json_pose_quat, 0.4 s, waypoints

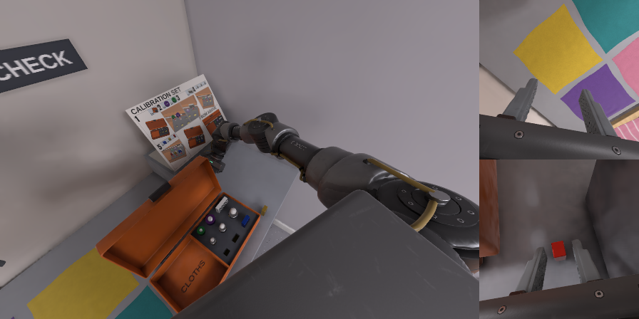R 606 -122 44, -20 62 -76, 90 42 11, 36. L 394 386 321, 0 0 -100, -88 48 0, 58. Base. Head -30 48. Camera 119 -39 709, 58 -33 -74, -50 -87 0
{"right": {"position": [0.606, -0.122, 0.044], "rotation": [0.261, -0.487, -0.802, -0.227], "gripper": 0.036}, "left": {"position": [0.394, 0.386, 0.321], "rotation": [0.000, -0.510, 0.860, -0.001], "gripper": 0.058}, "base": [0.000, 0.000, 0.000], "head": [-0.522, 0.837]}

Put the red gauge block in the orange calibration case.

{"right": {"position": [0.605, -0.118, 0.040], "gripper": 0.000}}
